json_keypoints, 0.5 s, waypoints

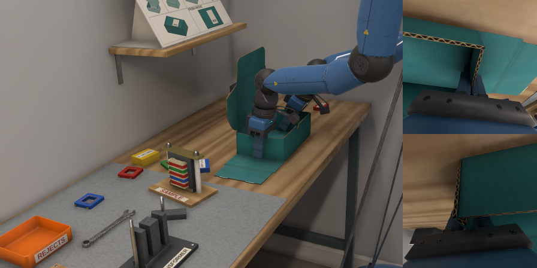R 445 -113 26, 49 -5 -87, -1 100 -7, 29. L 433 125 19, 15 0 -99, -1 100 0, 6. Base. Camera -143 1323 595, 51 -78 -36, -85 -52 -7
{"right": {"points": [385.6, -106.7, 130.3, 444.9, -137.4, 27.6, 444.5, -88.7, 24.4]}, "left": {"points": [415.0, 125.1, 137.3, 432.5, 138.6, 18.6, 432.7, 112.2, 18.5]}, "base": [0.0, 0.0, 0.000]}

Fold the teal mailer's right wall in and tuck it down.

{"right": {"points": [385.7, -110.0, 129.4, 445.8, -133.5, 25.4, 445.4, -85.0, 25.5]}, "left": {"points": [416.3, 125.5, 128.4, 432.9, 135.6, 9.6, 433.0, 115.6, 9.6]}, "base": [0.0, -0.3, 0.000]}
